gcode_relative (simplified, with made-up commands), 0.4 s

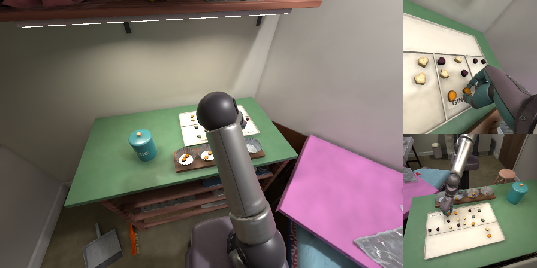R 641 -80 19, 0 -1 -100, 83 -56 0, 7, tips 15 30 124, 15 61 126, 7 43 71, -10 41 63, -21 40 57. Base. Camera 21 150 691, 67 -3 -74, -5 -100 0

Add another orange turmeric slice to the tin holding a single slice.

G91 G1 X0.2 Y1.2 Z49.1 A-0.1 B0.0 C0.5 S0.0
M100 (middle) 0.1 0.2 -3.8
M100 (ring) 0.0 0.0 -1.7
M100 (little) -0.4 0.1 -1.6
